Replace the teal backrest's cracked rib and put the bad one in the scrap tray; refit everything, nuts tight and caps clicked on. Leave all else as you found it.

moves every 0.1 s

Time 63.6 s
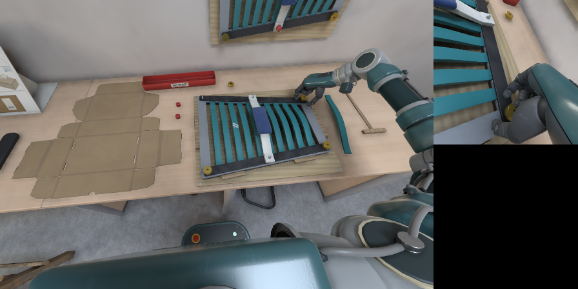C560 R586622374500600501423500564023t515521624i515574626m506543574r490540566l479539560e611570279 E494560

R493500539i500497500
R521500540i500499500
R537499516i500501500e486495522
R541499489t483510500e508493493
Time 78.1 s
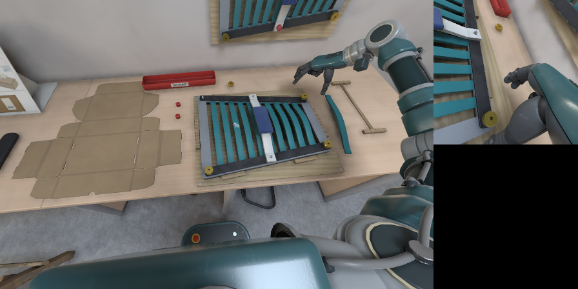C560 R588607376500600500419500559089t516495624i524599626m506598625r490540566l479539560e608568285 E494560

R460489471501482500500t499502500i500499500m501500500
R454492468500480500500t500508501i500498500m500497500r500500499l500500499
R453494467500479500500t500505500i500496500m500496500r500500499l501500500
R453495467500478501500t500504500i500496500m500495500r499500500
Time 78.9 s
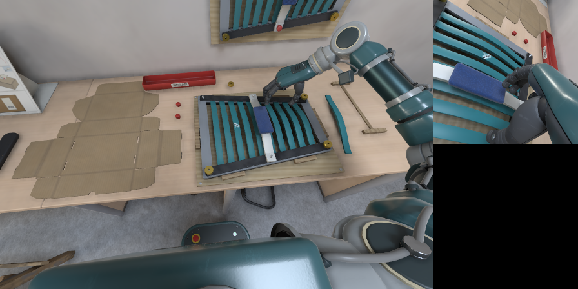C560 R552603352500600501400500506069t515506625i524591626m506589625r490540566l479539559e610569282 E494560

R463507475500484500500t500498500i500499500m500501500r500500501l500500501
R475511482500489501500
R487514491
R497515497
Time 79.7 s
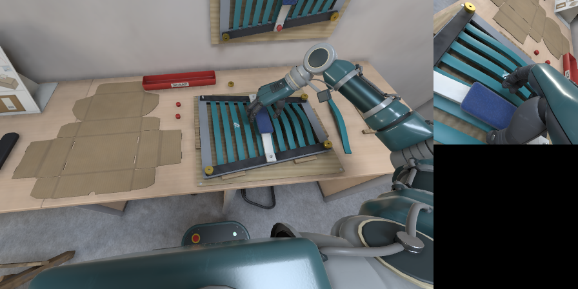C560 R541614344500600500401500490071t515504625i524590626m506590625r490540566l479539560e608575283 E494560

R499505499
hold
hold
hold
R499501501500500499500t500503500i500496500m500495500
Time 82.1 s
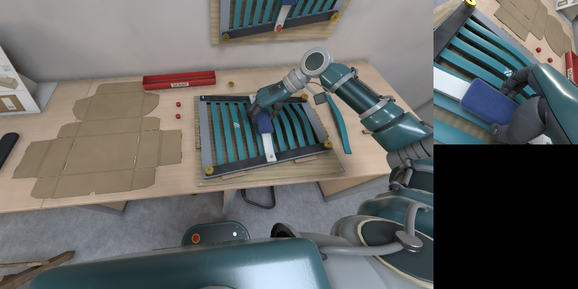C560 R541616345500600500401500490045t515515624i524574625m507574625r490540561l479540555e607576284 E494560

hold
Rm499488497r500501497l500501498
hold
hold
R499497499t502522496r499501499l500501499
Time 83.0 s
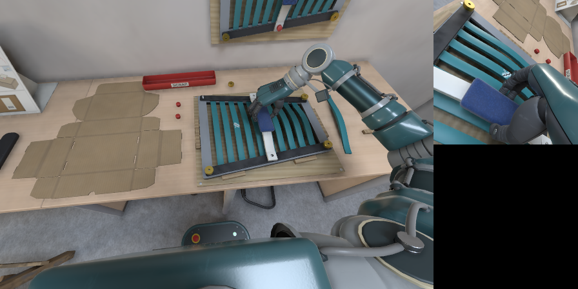C560 R541613345500600500401500490045t515515624i524574625m506574625r490542556l478542551e607575284 E494560

R499485499
R499483499
R499482501500501500500
R504482513500509500500
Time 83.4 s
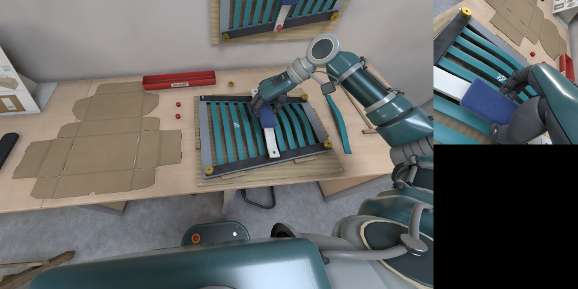C560 R541607345500600500400500490045t516514624i524574625m506574625r490543556l478542551e607573285 E494560

R509485526500518500500
R513489535500524500500
R513492538500526499500
R513495539501526499500
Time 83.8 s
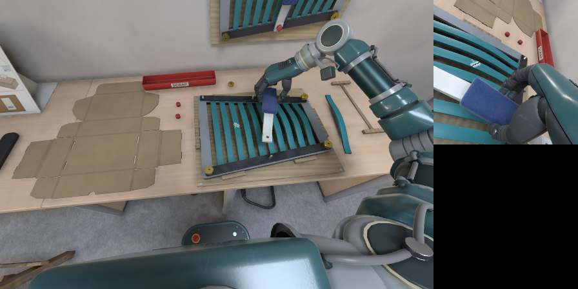C560 R546602358500600500402501520045t516514624i524574625m506574625r490543556l478542551e606572287 E494560

R513496539501526500500e496496507
R514498538501527500500
R515499539501527499500
R514500539501527499500
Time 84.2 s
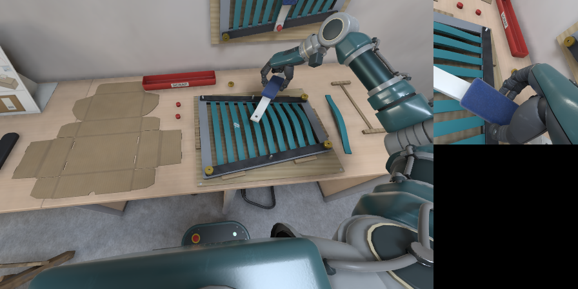C560 R552602374500600500416500554045t516514624i524574625m506574625r490543556l478542551e603571291 E494560

R513501539501527500500
R513503538500527500500
R513504539501527499500
R514505539501527499500
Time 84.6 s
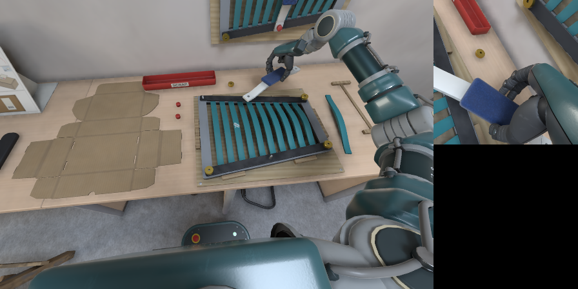C560 R558603391500600500442500581045t516514624i524574625m506574625r490543556l478542551e598571297 E494560

R514508539501527499500
R514513538501527499500
R512518537501526499500
R510525530501521499500
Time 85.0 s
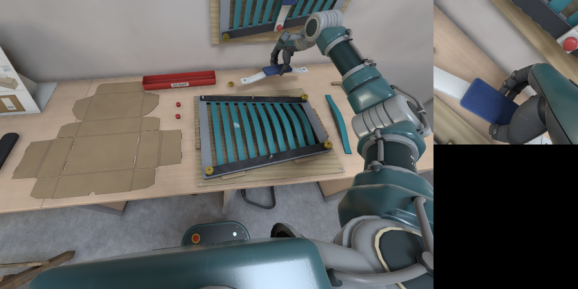C560 R564607405500600500471500596045t516514624i524574625m506574625r490543556l478542551e590571305 E494560

R507530522501515499500
R504527511501508499500
R501520503
R500513499
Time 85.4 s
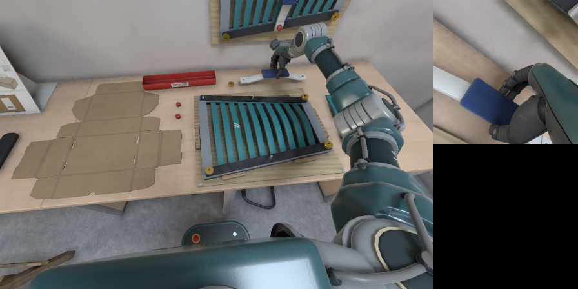C560 R567619413500600500489500599045t516514624i524574625m506574625r490543556l478542551e584574308 E494560

R499511498e498502501
R499508498
R499505499
R499503499
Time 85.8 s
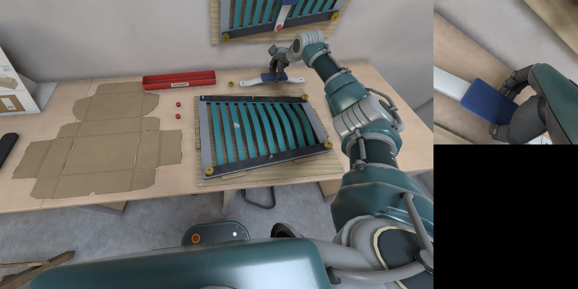C560 R567623413501600501489499599045t516514624i524574625m506574625r490543556l478542551e584575307 E494560

hold
R499500498
Rt500517498i499491499m500491498
Rt500506499i500497499m500497499
Rt500499500i500501500m500501500
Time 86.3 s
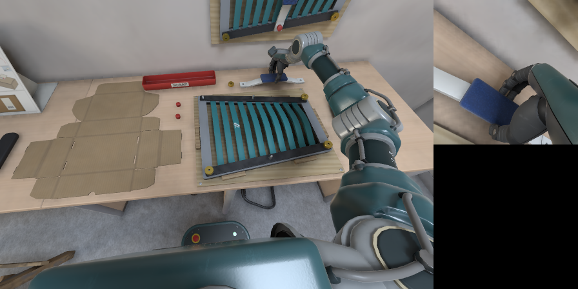C560 R567623413501600501489499599046t516514624i524574626m506574625r490543556l478542551e584575307 E494560

Rt500499500i500502500
Rt500499500i500502500m500502500
Rt500498500i500502500m500502500
Rt500495500i500507500m500507500r500499501l500499501
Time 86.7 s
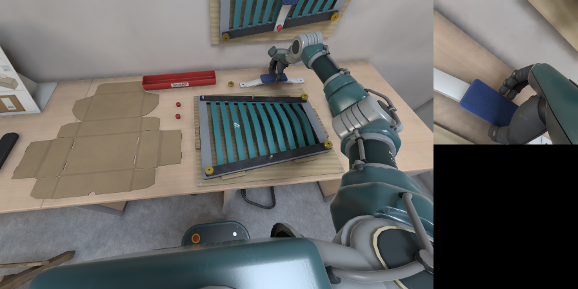C560 R567623413501600501489499599050t515512624i524576625m506576625r490543556l478542551e584575307 E494560

Rt500493500i500510500m500510500r500499502l501497503
Rt500496500r500498506l500499503
Rt500499500r500499504l501499505
Rt500501500r500499507l501499504
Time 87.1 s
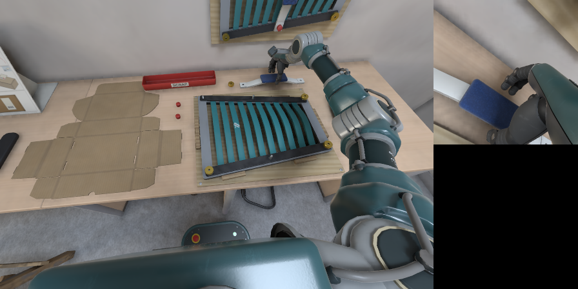C560 R567623413501600501489499599065t515506624i524586625m506586625r490541561l478540554e584575308 E494560

Rl500499502
Rr500499503l500500502
Rr500500502l500500502
Rr500500501
R499498499
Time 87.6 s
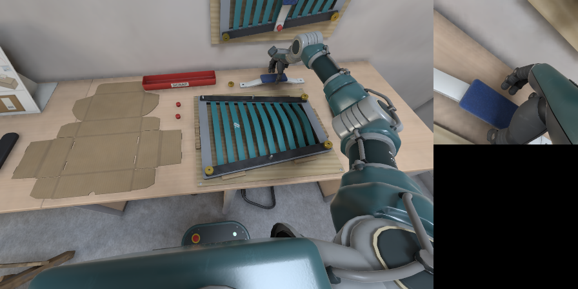C560 R567623413501600501489499599065t515507624i524586625m506586625r490540566l478539558e584575308 E494560

R499491499l501500501
R499482499
R499477498
R500479498
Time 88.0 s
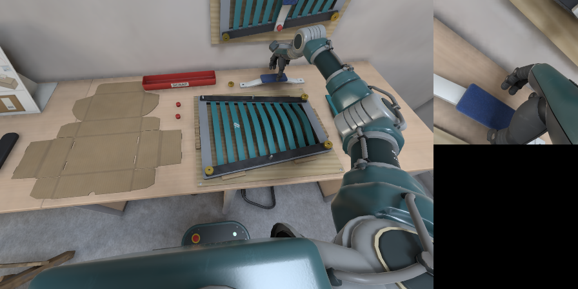C560 R567618413501600501489499599065t515507624i524586625m506586625r490540566l479539559e584573308 E494560

R500487499
R499493499
hold
hold
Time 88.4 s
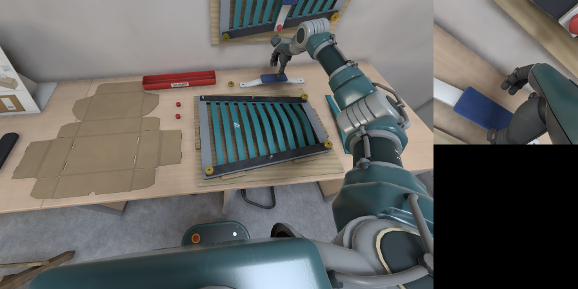C560 R567615413501600501489499599065t515507624i524586625m506586625r490540566l479539559e585572308 E494560

hold
Rt500498500i499503500m500495499
Rt500493501i496509501m499481490
Rt500486500i494515500m499462470
Rt500484498i494515498m500465456
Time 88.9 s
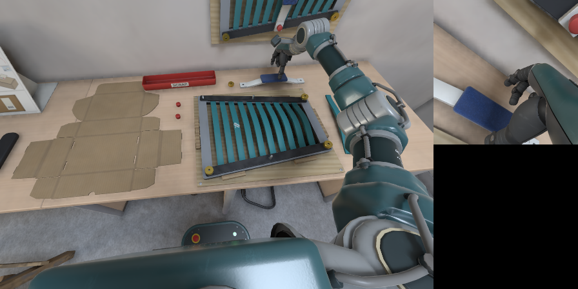C560 R567615413501600501489499599067t515496625i519600626m505554604r490540566l479539559e585572308 E494560

Ri495509498m501481463
Rm501495480
Rm500499493
hold
Rm500500499
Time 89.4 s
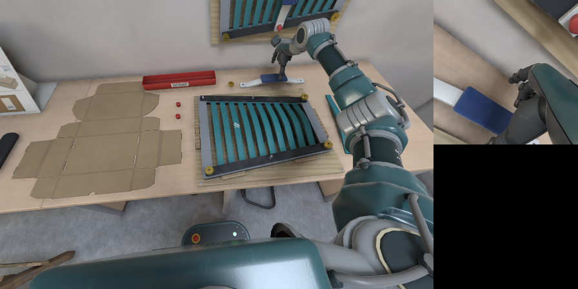C560 R567615413501600501489499599072t515488623i516605624m506544575r490540566l479539559e585572308 E494560

R494497496500501500500t500510502i500489502
R480491488500502500500t500515502i500484501
R464488479500503500500t500515499i500484496
R452488472500503500500t500511494i500488489
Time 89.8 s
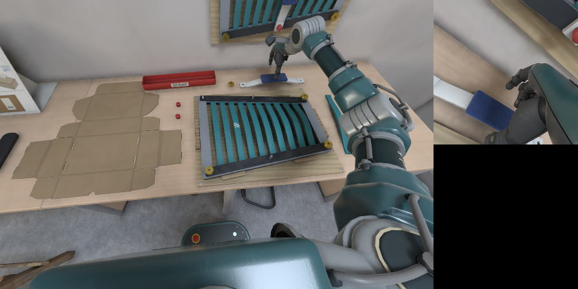C560 R562613410501600501491499600053t515499625i516592625m506544574r490540566l479539559e587572306 E494560

R447492469499503500500t500510487i500488484e503503496
R445496468499503500500t501510485i501490488
R444498468499504500500t501510488i501495493
R444501467499504500500t500506494i500498498
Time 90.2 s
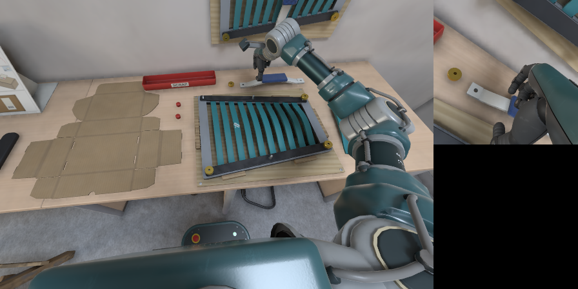C560 R538610397501600500496500600029t516516609i517576608m506544574r490540566l479539559e587574306 E494560

R444503468500503500500i500498500
R445507468500503500500i500499500
R450513471499503500500t500505499i500496499m500500499r500500499l500500499e480511508
R459519476499503500500t500502500i500499500m501500500r499500500l500500501e482511506
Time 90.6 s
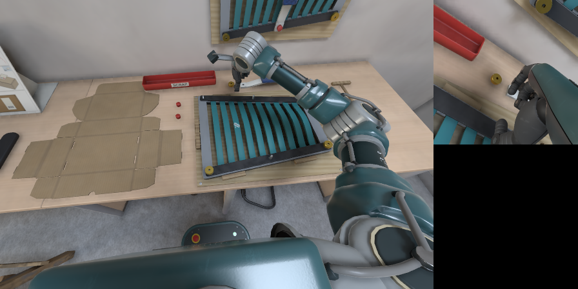C560 R516613384500600500501500600024t516519607i516574607m506544574r490540566l479539559e580579309 E494560

R472522484t501504499i501495499m500500499r500500499l500500499
R486518491t501499500i500501500m500500501r500500501l500500501
R496512497
R500508499
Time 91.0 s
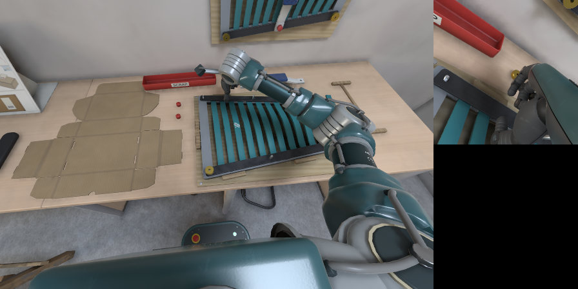C560 R509621380500600500502500600022t517521606i517572607m506544575r490540566l479539560e576583309 E494560

R499506499
Rm500500499r500500499
hold
hold
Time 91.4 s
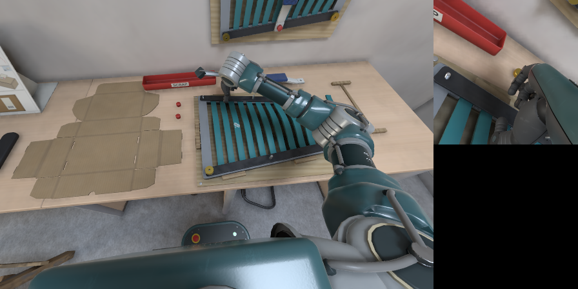C560 R509622380500600500502500600023t517520606i517573607m506544574r490540566l479539560e576583309 E494560

R501504501
R502509502501500500500
R501512501
R500510499
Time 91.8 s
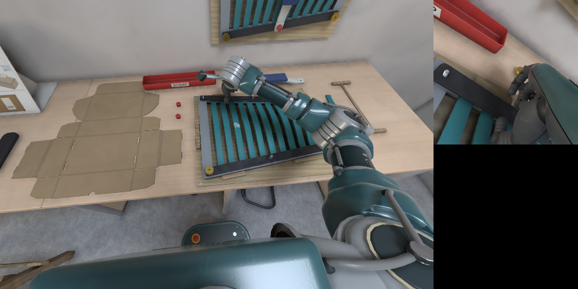C560 R510625381500600500502500600023t517520606i517573607m506544574r490540566l479539560e576585308 E494560

R499508499
R499506499
R499503499
hold
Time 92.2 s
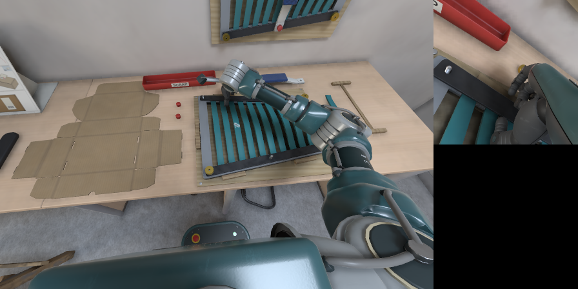C560 R510628381500600500502500600023t517520606i517573607m506544574r490540566l479539560e576586307 E494560

hold
Rt500505500i500496501
hold
Ri500495500
Rt500502500i501495500
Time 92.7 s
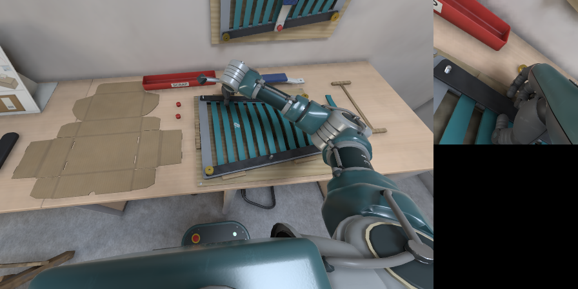C560 R510628381500600500502500600016t517525606i517569608m506544574r490540566l479539560e576586307 E494560

Rt500502500i501495500
Ri500495500
Rt500499500i500499500
Rt500501499i500497498m500500499r500500499l500500499
Rt501504498i501495497m500500497r500500497l500500497
R499500499t500506498m500500497l501500497
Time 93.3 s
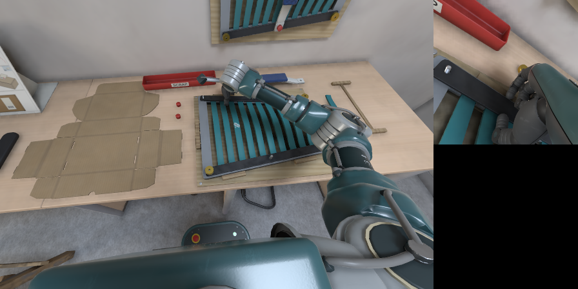C560 R510628381500600500502500600015t517526606i517566608m506544572r490540564l478539558e576586307 E494560

Rt500506498i501493497m500500497r500500497
Ri501492497m500500497r500500497l501501498
Rm500500497l501500498
Rm500500497r500500497l500500498
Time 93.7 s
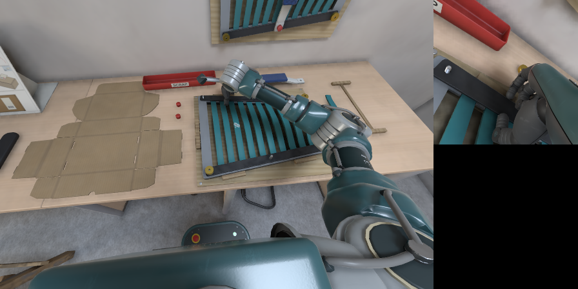C560 R510628381500600500502500600014t517526607i517566608m506544568r490540561l479540555e576586308 E494560

Rm500500497l500500498
Rm500500497r500501497l500500498
hold
R499499499m500501498r500501498l500501498
R499497499500499500500
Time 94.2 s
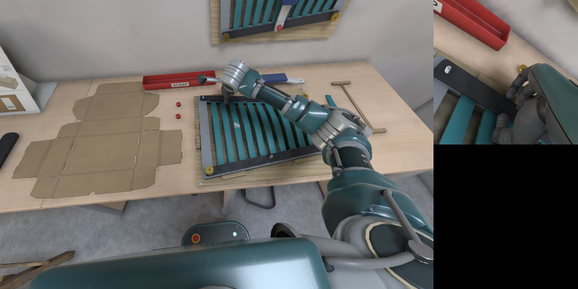C560 R510628381500600500502500600015t517526607i517566608m506544564r490541557l479540552e576586308 E494560

R500495499
R500491499m500501499r499501499l500501499
R500488499500500500500
R500485499
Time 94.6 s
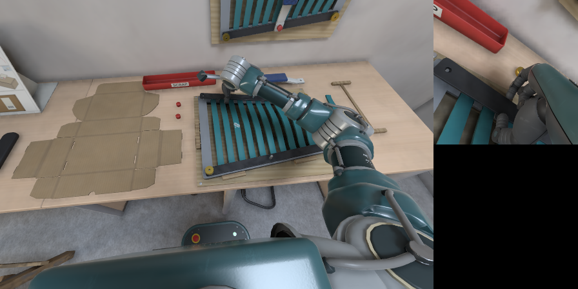C560 R510625381500600500501500600015t517526607i517566608m506545563r490542556l478542551e576585308 E494560

R500485499t500506497r500502499
R501484499
R501485499
R501488499
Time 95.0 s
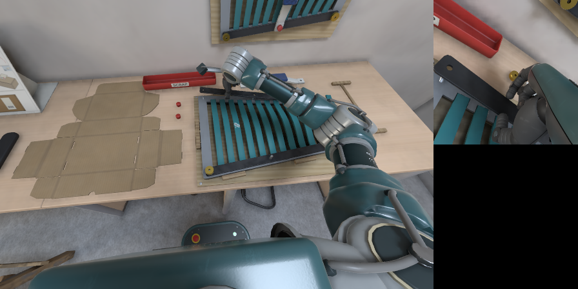C560 R510619381500600500501500600015t517526607i517566608m506545563r490543556l478542551e577583309 E494560

R500493499
R500496501
R500497503500502500500
R500499507500503500500
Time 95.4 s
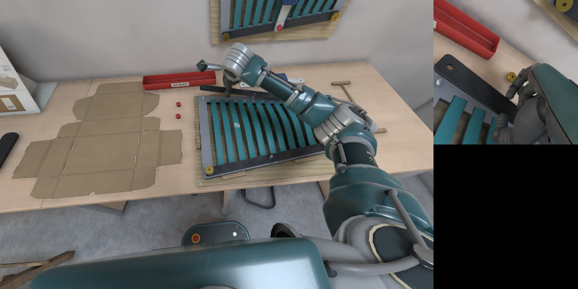C560 R511617382500600500503500600015t517526607i517566608m506545563r490543556l478542551e577582309 E494560

R500500510500504500500
R500501512500505500500e492496506
R500502512500505500500
R499505512500505500500
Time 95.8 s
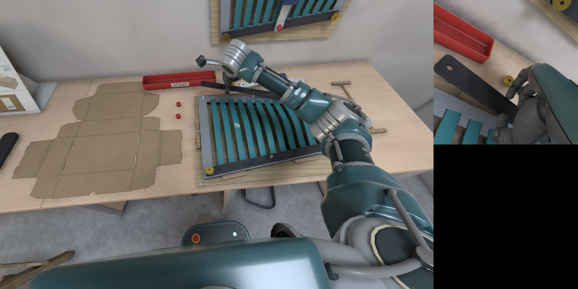C560 R511618387500600499509501600015t517526607i517566608m506545563r490543556l478542551e574581311 E494560

R499508510500504500500
R499509507
R499510503501501499500
R498511501
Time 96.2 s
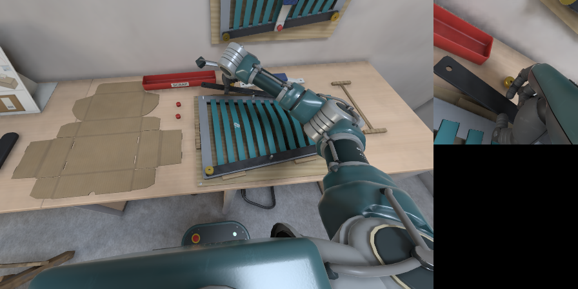C560 R511622390500600500512500599015t517526607i517566608m506545563r490543556l478542551e571582312 E494560

R498510499500501500500
R499509499
R499507499
R499506499
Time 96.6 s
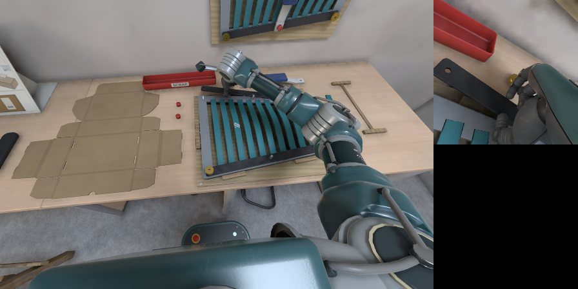C560 R511626390500600499513501599015t517526607i517566608m506545563r490543556l478542551e570584311 E494560

R499504499
R499503499
hold
hold
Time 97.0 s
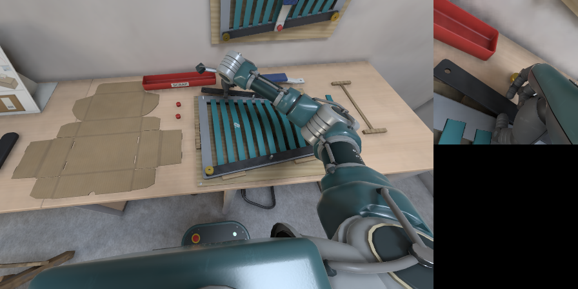C560 R511628390500600499513501599015t517526607i517566608m506545563r490543556l478542551e570584311 E494560

Rt500503499i501496499
Rt501500500i500499500
Rt500499500i500501500
Rt500498500i500502500
Rt499496500i499505500m500499502r500499501l500499501
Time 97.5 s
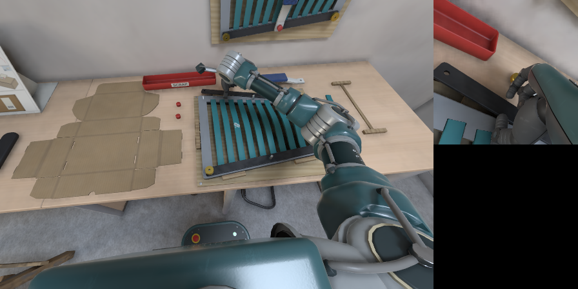C560 R511627390500600499513501599017t517524607i517568609m506545563r490543556l478542551e570584311 E494560

Rt498491500i499509499m500499505r500499502
Rt499494500i499508499m500500506r500498506l501498505
Rm500500506r500499504l501499504
Rm500500505r500499506l501498504
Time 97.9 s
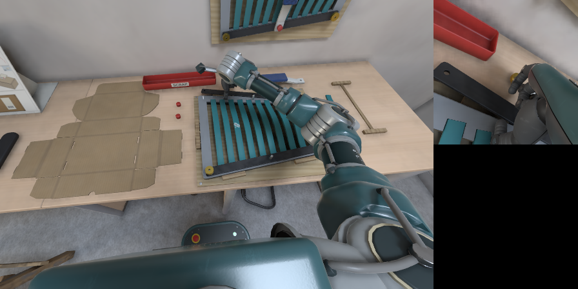C560 R511627390500600499513501599028t516518607i516576608m506545570r490541561l479539555e570584311 E494560

Rm500499504r500499505l501499503
Rm500499503r500498503
Rr500500502
Rr500500501l500500501
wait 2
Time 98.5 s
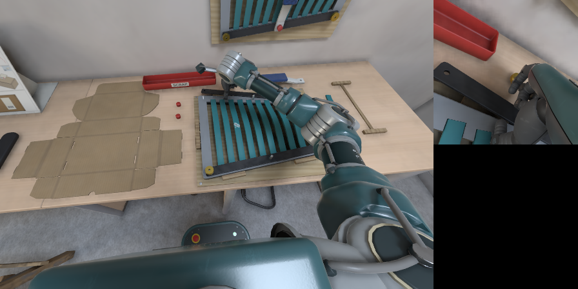C560 R511627390500600499513501599027t516518607i516576608m506543574r490540566l479538559e570584311 E494560

R500487499l500501501
R500474499
R499466499
R499469499
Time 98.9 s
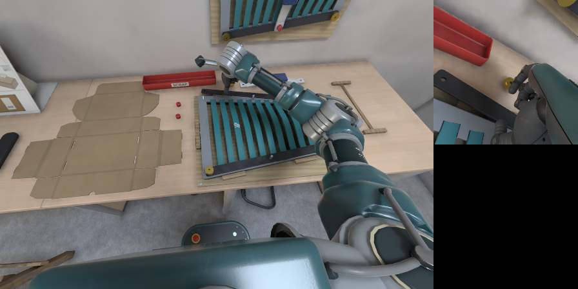C560 R511619390500600500513500599027t516518607i516576608m506543574r490540566l479539560e570582312 E494560

R499481499
R500492499
hold
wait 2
Rt500498503i499503505
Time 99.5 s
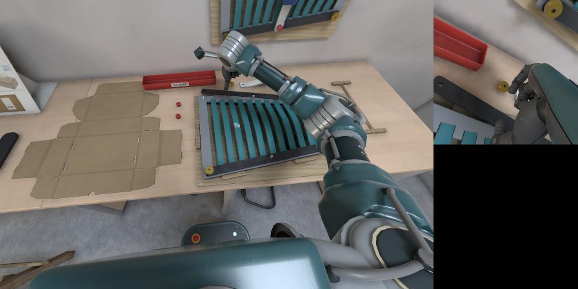C560 R511615390500600499513501599027t516518607i516576608m506543574r490540566l479539560e570580313 E494560

Rt501491512i498512514
Rt501481516i499522516
Rt498475512i500523509
Rt498480504i501514502
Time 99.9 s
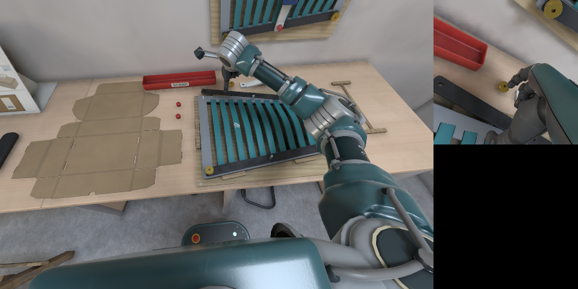C560 R511615390500600499513501599052t517503622i514596624m506543574r490540566l479539560e570580313 E494560

Rt499490500i501505499
Rt500496499
hold
R499499499
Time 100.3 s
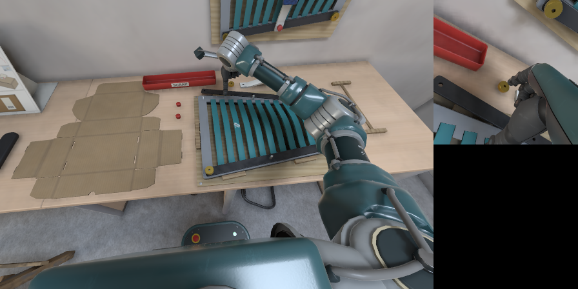C560 R511615390500600499513501599070t515488623i515602625m506543574r490540566l479539560e570580313 E494560

R499497495501495500500t500509501i500495500
R501493487501486500500t500512501i500490500e519495493
R503491479500479500500t500512501i500491500
R504492476500475500500t500511500i500494499
